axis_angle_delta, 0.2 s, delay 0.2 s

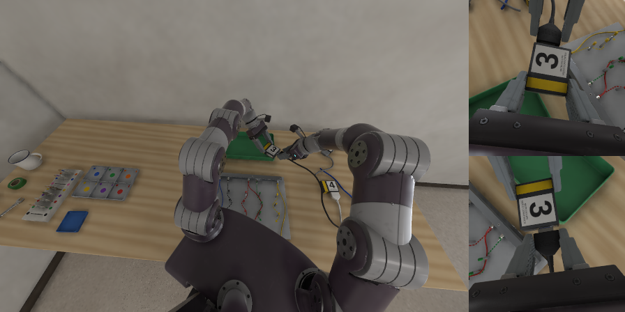R 507 65 952, 9 51 -86, 98 -17 0, 39. L 516 157 943, -12 -69 -71, -98 18 -1, 60. Base. Camera 6 39 1560, 50 30 -82, 51 -86 0

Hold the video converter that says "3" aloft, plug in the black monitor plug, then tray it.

right position: 0.2 0.9 -0.1; rotation: 0.97 -0.06 0.22 0.8; gripper: 0.0
left position: 0.0 0.0 0.0; rotation: -0.70 -0.18 0.69 0.1; gripper: 5.0
base: 0.0 0.0 0.0
